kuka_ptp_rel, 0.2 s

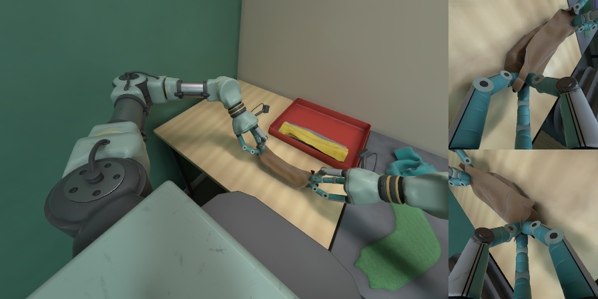R joints 76 44 -81 119 -104 60 -32, 433 -28 55, 4 70 -72, -4 -72 -70, 1, tips 0 -10 146, 6 0 147, -9 3 148. L joints 80 63 -85 112 -80 67 -73, 435 174 57, -3 -70 -72, -3 -72 70, 4, tips 0 11 144, 9 -4 143, -8 -4 143. Torso joints 250. Base. Camera 85 50 480, 49 41 -77, 64 -77 0

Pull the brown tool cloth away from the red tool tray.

R: PTP_REL {A1 0.27, A2 0.01, A3 0.16, A4 0.01, A5 0.24, A6 0.25, A7 -0.04}
R: GRIP(24.6)
L: PTP_REL {A1 0.26, A2 0.08, A3 0.13, A4 0.11, A5 0.05, A6 0.28, A7 0.10}
L: GRIP(3.2)
